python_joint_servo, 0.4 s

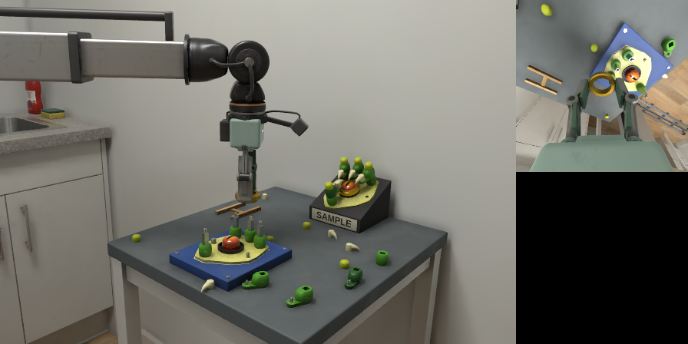R joints 44 89 151 146 0 -89 10, 594 -527 109, 0 0 -100, -81 -58 0, 44. Torso joints 709. Base. Camera 0 -1083 366, 72 64 -27, 67 -74 1
arm.servo_j([0.770, 1.555, 0.151, 0.146, 0.002, -1.554, 0.182])
arm.gripper.move(0.044)
torso.move(0.709)
base.move(0.000, 0.000, 0.000)

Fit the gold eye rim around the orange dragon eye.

arm.servo_j([0.861, 1.507, 0.138, 0.133, 0.002, -1.507, 0.016])
arm.gripper.move(0.034)
